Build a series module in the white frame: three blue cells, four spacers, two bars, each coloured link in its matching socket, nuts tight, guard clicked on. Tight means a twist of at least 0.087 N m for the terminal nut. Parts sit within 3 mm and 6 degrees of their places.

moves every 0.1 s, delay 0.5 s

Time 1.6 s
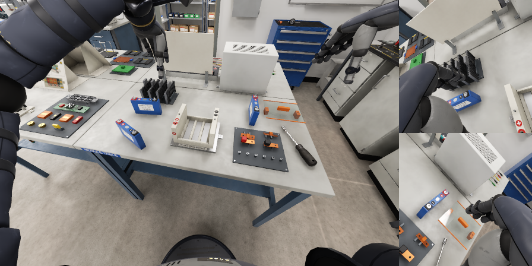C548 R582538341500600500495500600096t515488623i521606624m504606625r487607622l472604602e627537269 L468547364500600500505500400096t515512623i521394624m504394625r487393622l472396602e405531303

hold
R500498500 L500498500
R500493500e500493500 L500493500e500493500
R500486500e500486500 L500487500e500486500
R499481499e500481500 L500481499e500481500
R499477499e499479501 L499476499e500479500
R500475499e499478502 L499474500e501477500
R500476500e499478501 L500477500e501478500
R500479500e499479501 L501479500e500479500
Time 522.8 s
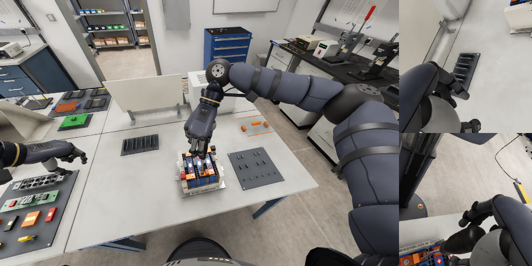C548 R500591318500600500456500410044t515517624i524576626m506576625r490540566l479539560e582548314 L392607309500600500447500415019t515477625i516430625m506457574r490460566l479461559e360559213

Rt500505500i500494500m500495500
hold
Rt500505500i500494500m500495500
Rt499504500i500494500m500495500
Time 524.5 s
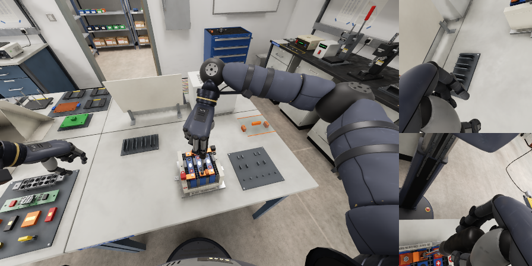C548 R500591319500600500462500407023t515526625i524563626m507565625r490540564l479539558e578548316 L392606309500600500447500415019t515477625i516430625m506457574r490460566l479461559e360559213

R501500499500548501500r500501497l500501498e530479479
R499500500500544501500e519470482
R498500500500541500500
R499500500501538500500r499501499l500501498
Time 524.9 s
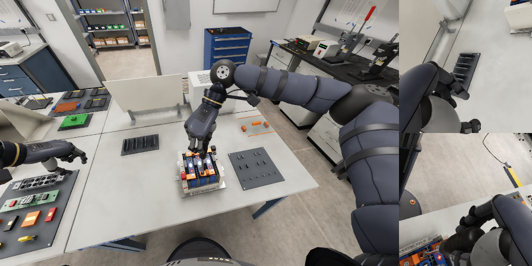C548 R500591319501600500430501429023t514526624i524563626m506565625r490540560l479540555e588547312 L392607309500600500447500415019t515477625i516430625m506457574r490460566l479461559e360559213

R501500500501536501500
R501500499500536500500
R500500500500537500500r500502499e490498507
R499500501500539500500
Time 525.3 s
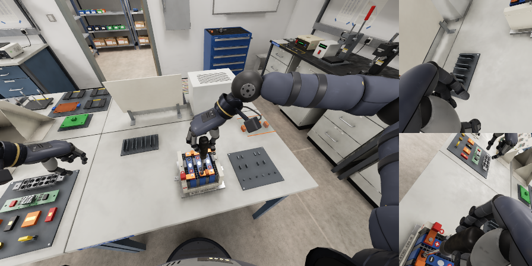C548 R500591319500600500400500494023t514526624i524563626m506565625r490541557l478541552e600538303 L392607309500600500447500415019t515477625i516430625m506457574r490460566l479461559e360559213

R499500501500544500500
R499500501500549500500
R499500500500552500500e448484520
R499500500500554500500
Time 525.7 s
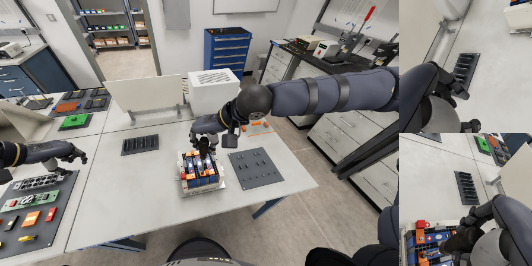C548 R500592318500600500412500548023t514526624i524563626m506565625r490542556l478542551e600529301 L392607309500600500447500415019t515477625i516430625m506457574r490460566l479461559e360559213

R499500500500554499500e441490515
R500500499500554499500e443481506
R500500500500554499500e447476499
R500500499499554499500e453477494
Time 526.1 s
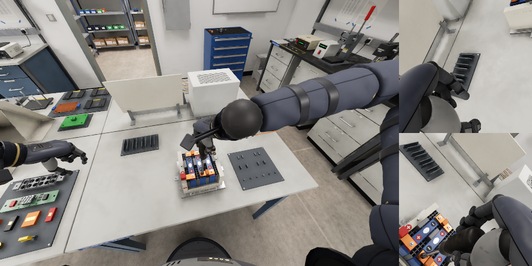C548 R500591319500600500460500592023t514526624i524563626m506565625r490543556l478542550e589528307 L392607309500600500447500415019t515477625i516430625m506457574r490460566l479461559e360559213

R500500499499554499500e459476490
R500500499499553500500e464476486
R500500499499550500500e462466476
R500500499499546499500e452455460
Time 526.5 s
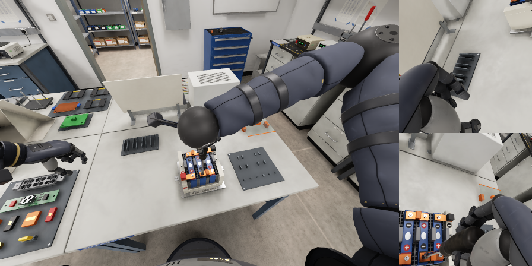C548 R500591319499600501539500592023t514526624i524563626m506565625r490543556l478542550e565521313 L392607309500600500447500415019t515477625i516430625m506457574r490460566l479461559e360559213

R499500500500534500500e458466463
R498499500500516501500
R500499500499504501500
R503500502
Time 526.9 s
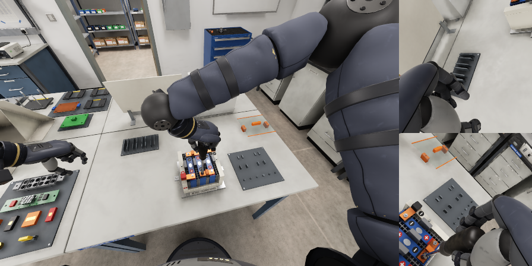C548 R500591319500600501594500535023t514526624i524563626m506565625r490543556l478542550e547510309 L392607309500600500447500415019t515477625i516430625m506457574r490460566l479461559e360559213

Re499498498
hold
hold
R499500498500499500500t502510498i499494499m500495499
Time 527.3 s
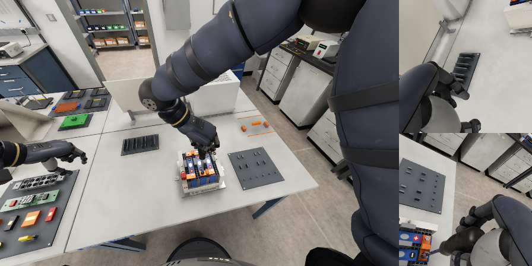C548 R499591319501600501599500486023t514526624i524563626m506565625r490543556l478542550e533497297 L392607309500600500447500415019t515477625i516430625m506457574r490460566l479461559e361559213

R500500500500498500500t500501500i500499500m500499500e503501503
R501500501500497500500t500498500i500501500m500501500e504502504
R502500500500493500500t500498500i500503500m500503500e506503505
R501501499500474500500t500497500i500504500m500504500e520510514
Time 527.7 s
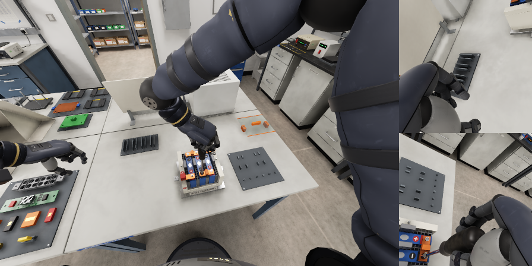C548 R499591319500600500599500486023t514526624i524563626m506565625r490543556l478542550e531497296 L392606309500600500447500415019t515477625i516430625m506457574r490460566l479461559e360559213

R500501499500453500500t500494500i500511500m500508500r500499502l500499501e537522526
R500500500500444500500t500493500i500511500m500508500r500496504l501498505e539518520
R501499501501442500500t500496500i500508499r500499505l500499504
R501499500501442500500i500502499r500499503l501498504
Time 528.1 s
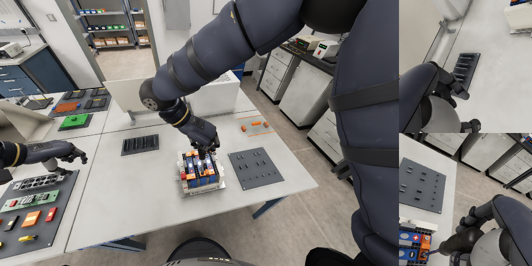C548 R500591319500600500599500488026t515524625i524564626m506566625r490543556l478542550e533498297 L392607309500600500447500415019t515477625i516430625m506457574r490460566l479461559e360559213

R500499499500442500500r500501504l500499504
R499499500500443500500l501499504e550500496
R500500501500443500500r500501503
R501501500500443500500r500500502e562512492
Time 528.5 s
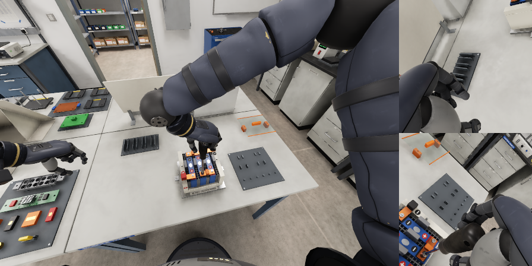C548 R500591319500600500588500547040t514519625i524574626m506573625r490542558l478541552e546504304 L392607309500600500447500415019t515477625i516430625m506457574r490460566l479461559e360559213

R502501500500445500500l500500501
R501500500500452501500r500499501e547514487
R501500501500460501500r500499501
R500499501499464500500
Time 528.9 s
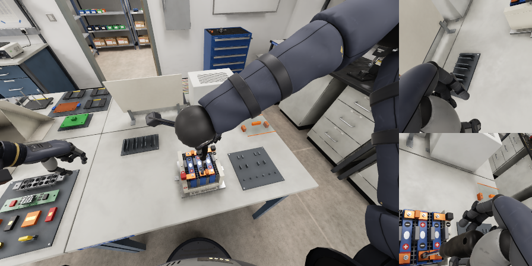C548 R499591319500600500520500598044t514517625i524576625m506576626r490541563l478539558e564503304 L392607309500600500447500415019t515477625i516430625m506457574r490460566l479461559e360559213

R499500501499467500500
R500500502500469501500
R501500502500471501500e514527506
R500499501500471501500e517543512
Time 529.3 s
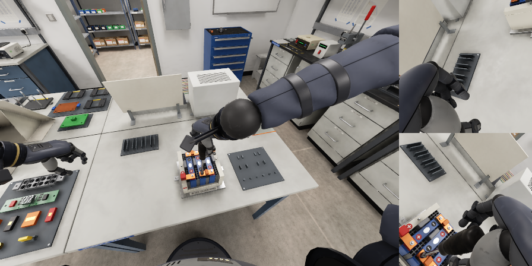C548 R499591318501600501442500581044t514517625i524576625m506576626r490541565l479539559e587509299 L392606309500600500447500415019t515477625i516430625m506457574r490460566l479461559e359559213

R501500500500467500500e513556516
R501501501500462499500e504563519
R500501501500458500500e492561520
R500501501500452500500e478546521
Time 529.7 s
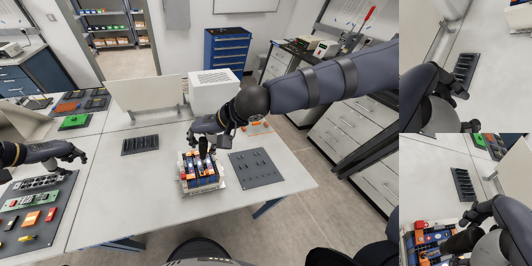C548 R500591318501600500409501542044t514517625i524576625m506576626r490540566l479539560e595512297 L392607309500600500447500415019t515477625i516430625m506457574r490460566l479461559e360559213

R500500500500445500500
R499500499500442500500
R498500500501444499500e452506521
R499500500501463499500
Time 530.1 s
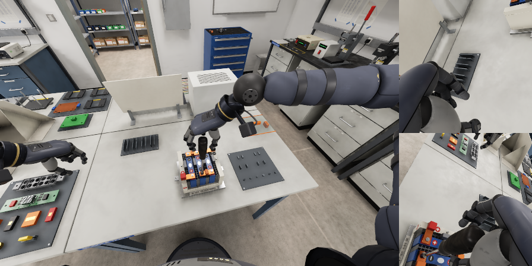C548 R499591319501600500400501494044t514517625i524576625m506576626r490540566l479539560e599535303 L392606309500600500447500415019t515477625i516430625m506457574r490460566l479461559e360559213

hold
hold
hold
hold
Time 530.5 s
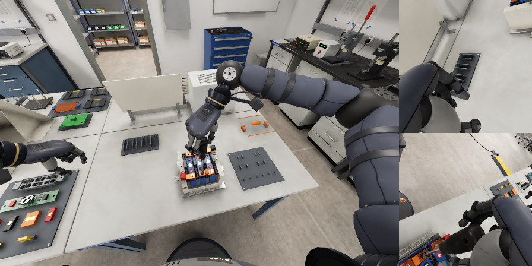C548 R500591319499600500435500424044t514517625i524576625m506576626r490540566l479539560e586550312 L392606309500600500447500415019t515477625i516430625m506457574r490460566l479461559e360559213

hold
R498500501
R498500502
hold
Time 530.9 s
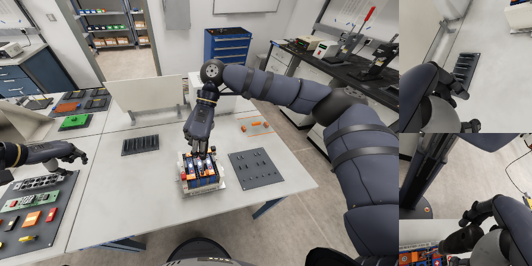C548 R500592319500600500462500407044t514517625i524576625m506576626r490540566l479539560e579551316 L392607309500600500447500415019t515477625i516430625m506457574r490460566l479461559e360559213

hold
hold
hold
Rt501506500i500495500m500495500
